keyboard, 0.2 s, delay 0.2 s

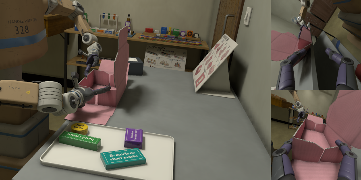R -132 374 1024, 25 10 96, 94 -25 -21, 115, tips 0 -66 146, 0 65 146. L -195 403 1392, 5 26 -96, -50 84 20, 55, tips 0 36 146, 0 -35 146. Base. Camera 1212, 3 33 94, 100 -10 0

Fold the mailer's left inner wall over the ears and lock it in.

R> x4 L> d23 s2 q1
